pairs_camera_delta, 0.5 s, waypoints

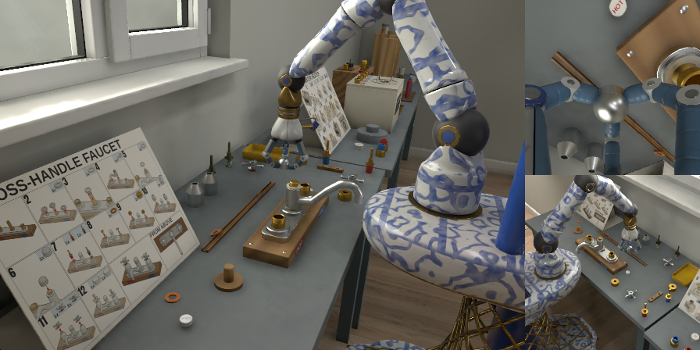R 62 -23 1260, -6 92 40, -6 39 -92, 30, tips 0 -24 132, 19 11 132, -20 11 132. Base. Camera 556, 5 -92 -38

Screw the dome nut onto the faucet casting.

position x=+6 y=+7 z=-124 rotation rx=+1.1 ry=-27.4 rz=-11.8 grip=-14 thumb thumb_x=+0 thumb_y=+5 thumb_z=-2 index index_x=-8 index_y=-5 index_z=-5 middle middle_x=+7 middle_y=-4 middle_z=-4 | base forward=+0 left=+0 turn_left=+0.0
